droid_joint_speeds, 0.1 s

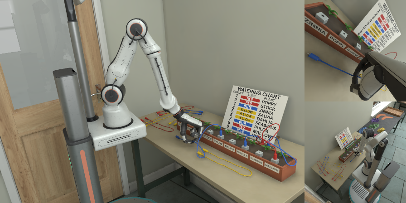R joints 27 21 147 6 -25 -18, 424 -182 831, -12 -22 -97, 99 -13 -9, 0, tips 25 55 154, 27 74 157, 9 64 89, -14 61 80, -31 60 72. Torso joints 589. Base. Camera -261 -1296 1558, 36 87 -33, 90 -41 -10

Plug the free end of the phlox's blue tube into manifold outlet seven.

[0.57, 0.31, -0.11, -1.49, -0.50, 0.92, 1.00, 0.000, 0.000, 0.000, 0.000, 0.000, 0.000, 0.000, 0.000, 0.000, 0.000, 0.000, 0.000, 0.000, 0.000, 0.000, 0.000, 0.000, 0.000, 0.00]
